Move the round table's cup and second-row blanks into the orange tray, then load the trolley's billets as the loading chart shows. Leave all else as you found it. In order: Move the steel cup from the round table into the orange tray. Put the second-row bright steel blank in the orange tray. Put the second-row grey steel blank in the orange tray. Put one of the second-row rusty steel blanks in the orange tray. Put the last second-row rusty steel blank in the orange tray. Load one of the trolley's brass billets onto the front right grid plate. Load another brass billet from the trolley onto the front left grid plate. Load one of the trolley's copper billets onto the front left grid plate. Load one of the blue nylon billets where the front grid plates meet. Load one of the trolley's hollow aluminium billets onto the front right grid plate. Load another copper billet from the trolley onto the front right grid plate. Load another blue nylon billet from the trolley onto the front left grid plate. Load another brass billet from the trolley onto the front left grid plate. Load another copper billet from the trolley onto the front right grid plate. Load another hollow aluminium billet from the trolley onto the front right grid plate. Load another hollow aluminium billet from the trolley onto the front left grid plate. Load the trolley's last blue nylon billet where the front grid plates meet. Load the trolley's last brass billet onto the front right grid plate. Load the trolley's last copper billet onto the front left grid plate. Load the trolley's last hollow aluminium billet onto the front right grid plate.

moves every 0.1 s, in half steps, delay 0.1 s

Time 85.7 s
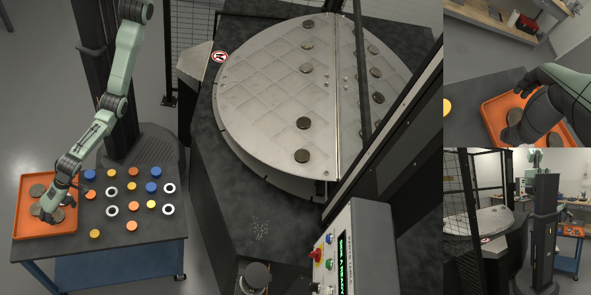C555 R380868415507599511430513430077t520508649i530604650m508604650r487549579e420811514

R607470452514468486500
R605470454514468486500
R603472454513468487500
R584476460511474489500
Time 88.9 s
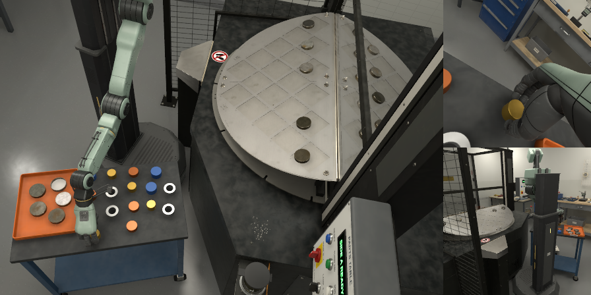C555 R405889404500600500506500400042t520524649i531584650m508586650r487549580e421812514

Rt500504500i500494500m500495500
Rt500504500i500499500m500495500
Rt500499500m500498500
Rt501513498i499491498m500494498r500500498
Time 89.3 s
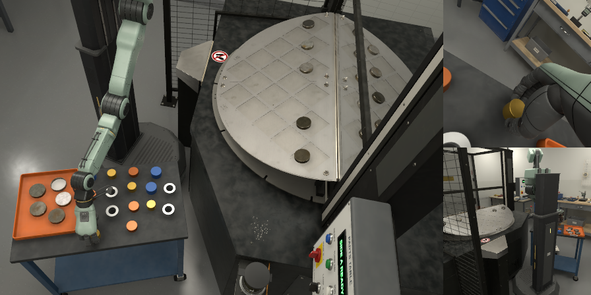C555 R405890403500600500506500400035t520527649i531581651m508581650r487549580e421812514

Rt502524494i498485496m500489496r500500496
Rt502527493i498485496m499488495
Rt502528492i498484495m499487495r500500496
R500496500r500500497
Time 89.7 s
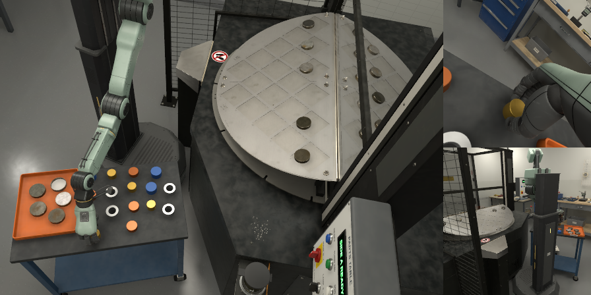C555 R405890404500600500506500400031t520529649i531579650m508580650r487549576e421812514

R500478500r500500497
R501454501t503529491i498483495m500486495r500501497
R507428504t503533489i498482494m500485494r500501497
R514412512500498500500t504538487i497479493m500482493r500501497
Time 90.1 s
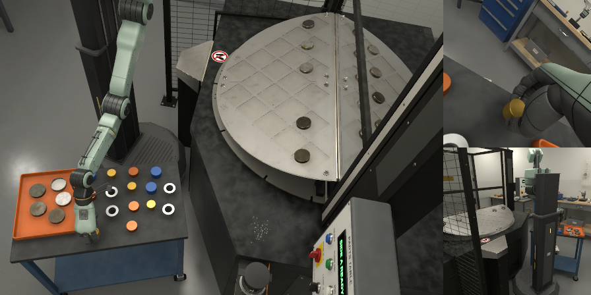C555 R406881404500600500506500400031t519529648i531579650m508580650r487550572e422815517

R535424525500494500500r500501497
R559452541499488499500r500501497
R577472554500486497500
R584474561500486497500
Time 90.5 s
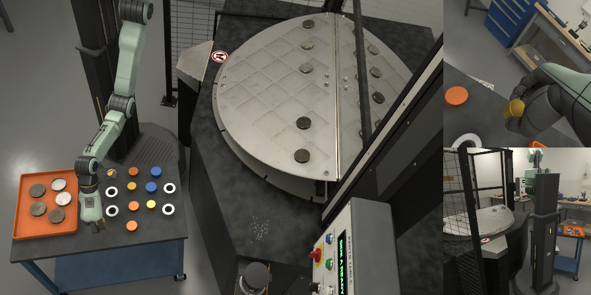C555 R417869412501600498513498401031t519529649i531578650m509579650r487551568e427823526

R587476564500484497500
R588478562499484496500
R590478561499484496500
R590478564500484497500
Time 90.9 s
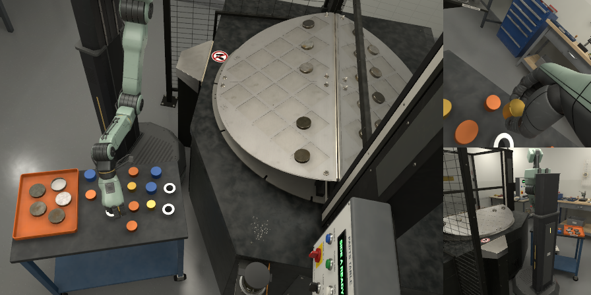C555 R436864426503600496525496403031t519529649i531578650m509579650r487551568e434832538

R590476564500484497500
R590476564500484497500
R590478564500484497500
R590478564499484496500
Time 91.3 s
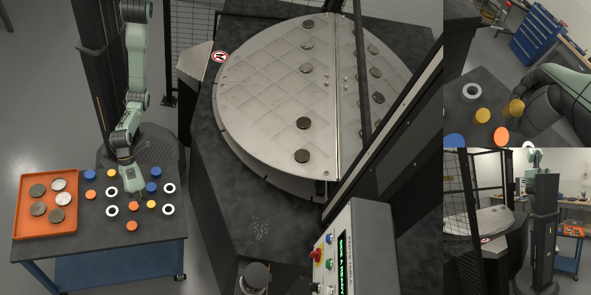C555 R455859440504600495536494407031t519529649i531578650m509579650r487551568e440837548

R588476562499484496500
R588476562500484497500t505538486r500501499
R590476564500484497500
R590478564499484496500
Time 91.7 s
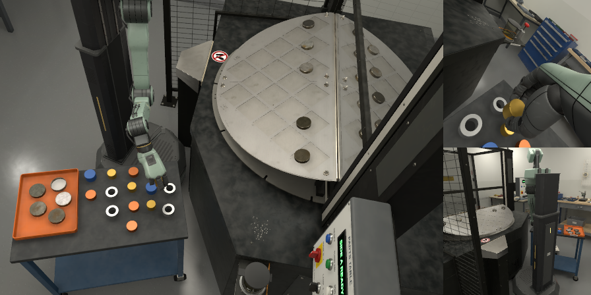C555 R475854454506600494546492412031t520529649i531578650m509579650r487552567e444839557

R590478564499484496500
R587474564497482497500
R587472564497484497500
R588472562500484497500
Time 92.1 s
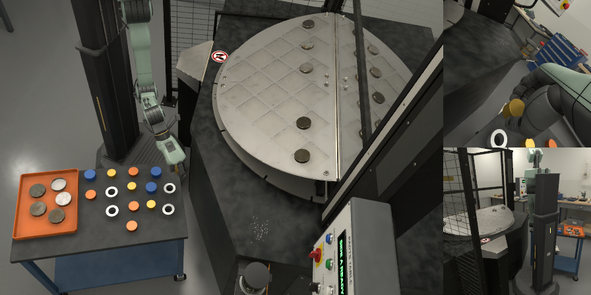C555 R494849467508599493556489418031t520529649i531578650m509579650r487552567e447841564

R588470562500484497500
R587468561499484496500
R587468561499484496500
R585468562499484496500
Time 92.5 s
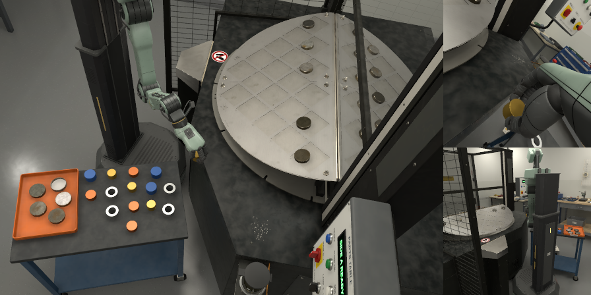C555 R513843481511599493565487425031t520529649i531578650m509579650r487552567e451841566

R585466562499484496500
R587466561500484497500
R587466561500484497500
R585468562497484497500
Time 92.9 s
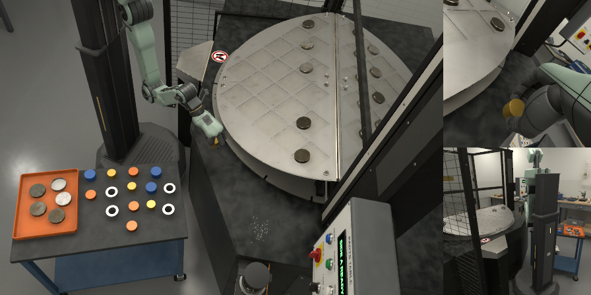C555 R532836495513599493573486433031t520529649i531578650m509579650r487552567e458840565

R585470562497484497500
R585472562499484496500
R585474562499484496500
R585476562499484496500
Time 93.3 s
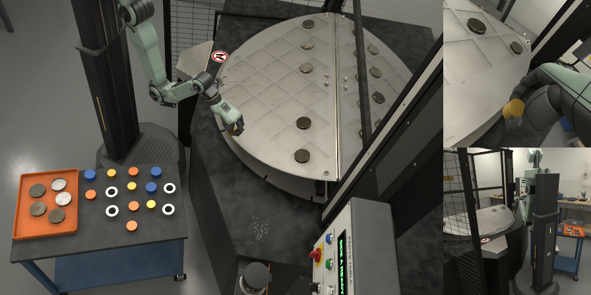C555 R551830508515598492580483443031t520529649i531578650m509579650r487552567e466838565

R587476564500486497500
R585478562499486499500
R587478564497484497500t506538486
R585478562499484496500
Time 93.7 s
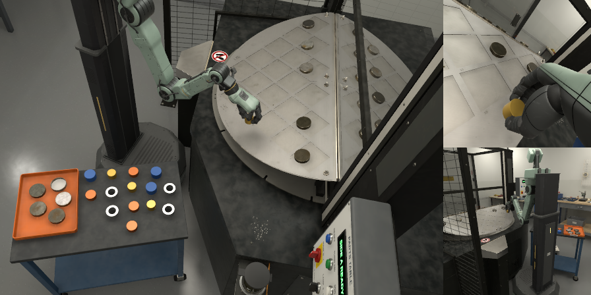C555 R571826522517598492586481453031t520529649i531578650m509579650r487552567e478835566

R585478562499484496500
R587480561499484496500
R588480562499484496500
R587480564499484496500
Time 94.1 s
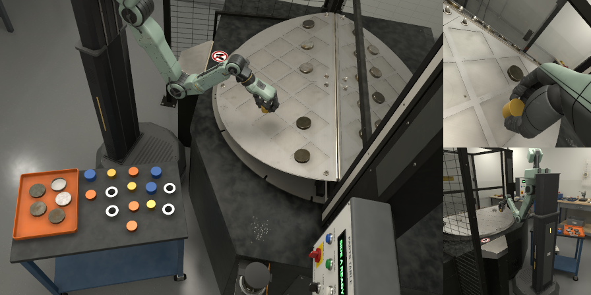C555 R591822536520598494591479464031t521529649i531579650m509579650r487552567e490830568

R585482562496484496500
R587484561496484496500
R587484561499484496500
R587484561499484496500
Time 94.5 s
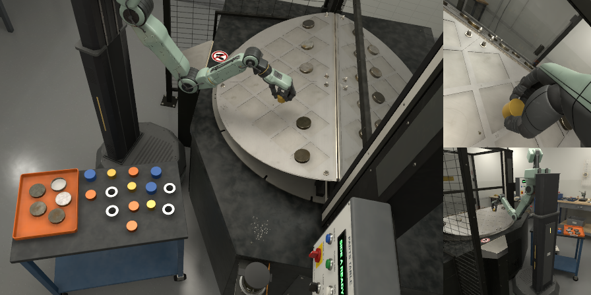C555 R610819550522597494594477475031t522529649i531579650m509579650r487552567e501823571

R587484564499486496500
R587484564499486496500
R577500551499486496500t503538486
R562532532499490496500
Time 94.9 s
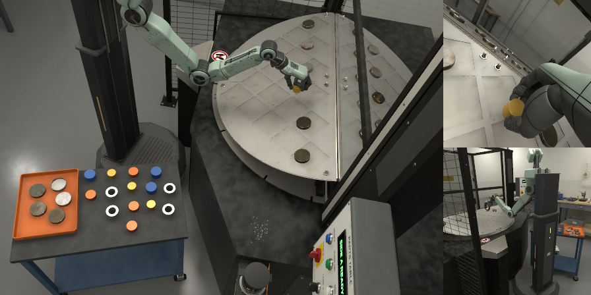C555 R631819565524597495596476487031t522529649i531579650m509579650r487552567e513814575

R541552513
R520550500500498497500
R504536499
R494524497
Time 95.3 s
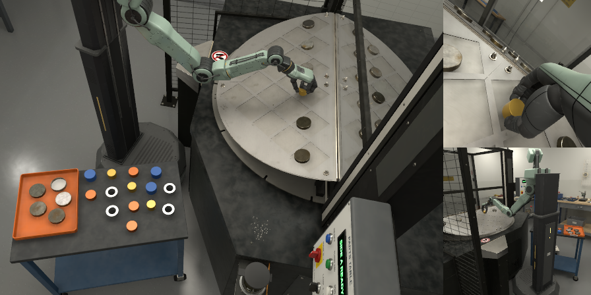C555 R635828566524597495596475489031t522529649i531579650m509579650r487552567e513814576

R489514500
R486504500
R487504501
hold
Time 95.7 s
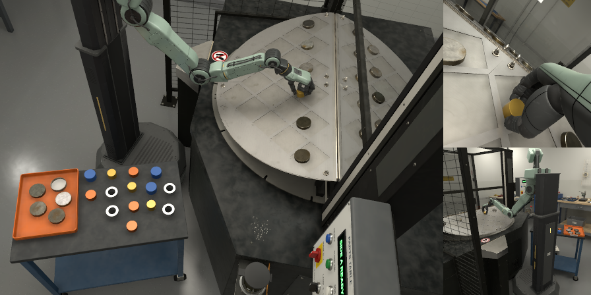C555 R633830566525597495596474488031t521529649i531579650m509579650r487552567e510816577

R497502500500500500500
hold
Rt502537486
R499504501t501520495i498489497m499491497
R500502500t501500500i500499500m500499500
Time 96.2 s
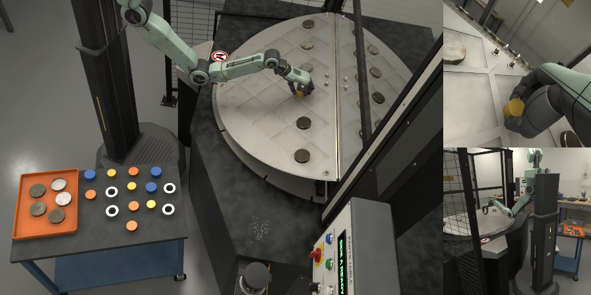C555 R633830566526597495596474488031t521529649i531579650m508579650r487552567e510816577

Rt501500500i500501500m500501500
Rt500499500
Ri500501500m500501500
Rt500499500
R497490500t500496500i500505500m500504500r500500501
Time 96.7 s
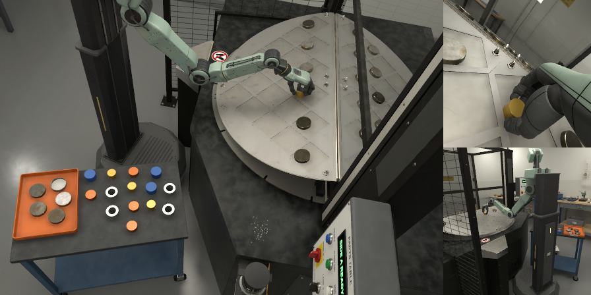C555 R633830566525597495596474489036t521527649i532581651m508582650r487552567e510816577

R491468503t499493499i499509499m500508499r500498506
R476442498500502500500t499492500i499512499m500512499r500496508
R455424488501504501500t499492500i499511500m500511500r500497508
R434442466501508501500i500507500m500507500r500499506
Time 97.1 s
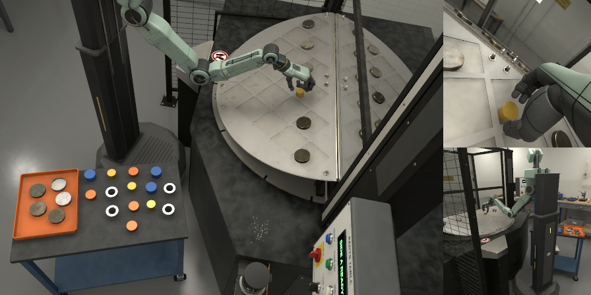C555 R625817564526597495596474486058t520518649i531595650m508595650r487548576e510816576

R416484442503514503500i500503500r500500504
R405516428503516506500r500500503
R401526423503518506500
R402526425503518506500
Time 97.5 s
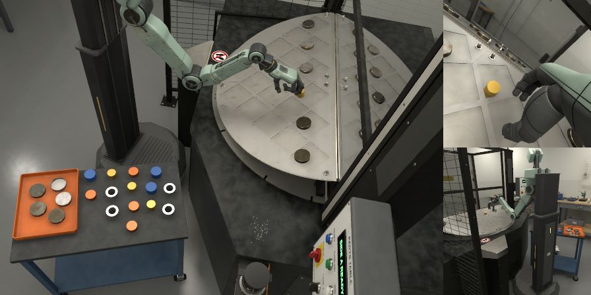C555 R607819551523597494594476475062t520516649i531596650m508596650r487548579e499825572

R402526425504518507500
R401524423504518507500
R402524422503518506500
R402524422503518506500
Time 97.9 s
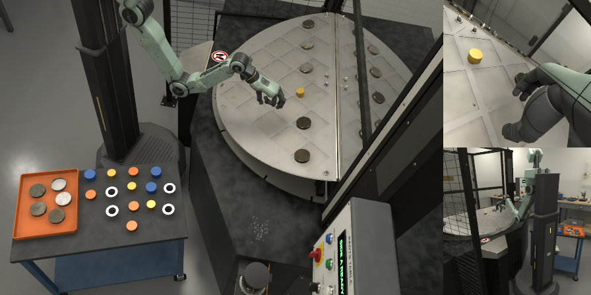C555 R585824534520598494590479462062t520516649i531596650m508596650r487548579e485832568

R402524425503518506500
R402526425503518506500
R401528423503518506500
R402530425503518506500
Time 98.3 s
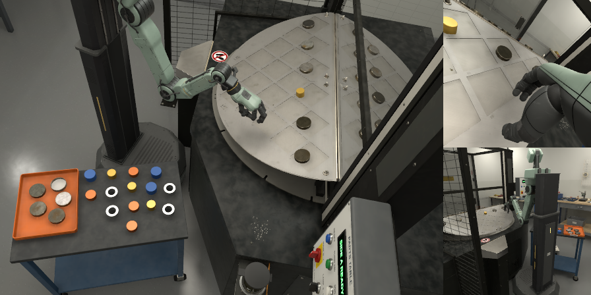C555 R561830516516599494584483449062t520516649i531596650m508596650r487548579e472836565

R402532425503518506500
R402534425503518506500
R402534425503518506500
R405536425501518504500
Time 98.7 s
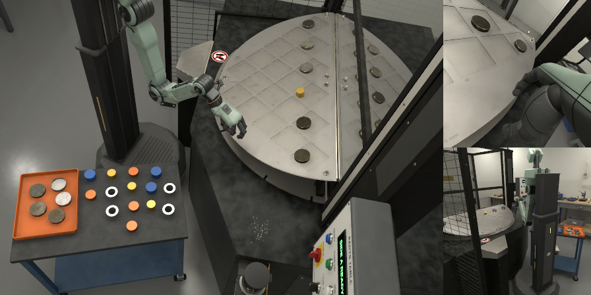C555 R542837502513599495578487439062t520516649i531596650m508596650r487548579e461839565

R406540426501518504500
R406544429503518506500
R406546429501518507500
R409548429500518506500
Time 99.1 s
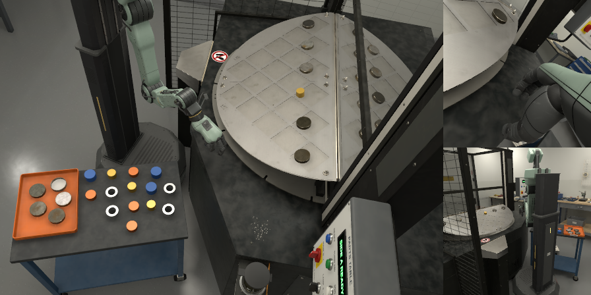C555 R521846486509600496570491429062t520516649i531596650m508596650r487548579e453841566

R409550429501518504500
R409552429501518504500
R409550429501518504500
R408548428501518504500
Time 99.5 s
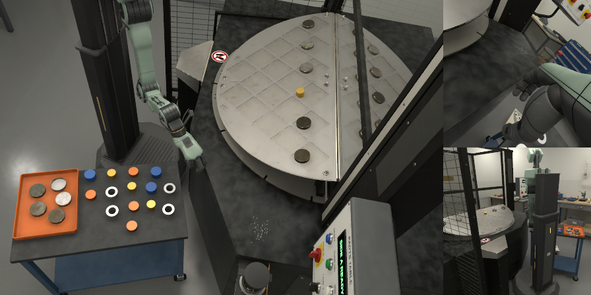C555 R501857470506600497560494420062t520516649i531596650m508596650r487548579e449841565

R408544428501516504500
R405540428503516506500
R404538426501518507500
R406536426500518506500
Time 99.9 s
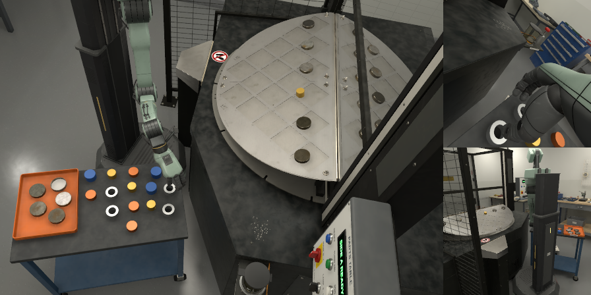C555 R480866454503600499549498413062t520516649i531596650m508596650r487548579e446840558

R408534428500518506500
R419528436501516504500
R439520451500512503500
R462512470499508504500
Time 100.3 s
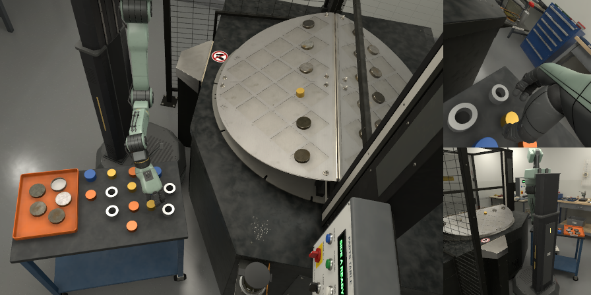C555 R462873441501600501539500408062t520516649i531596650m508596650r487548579e443837550

R485506487
hold
hold
hold
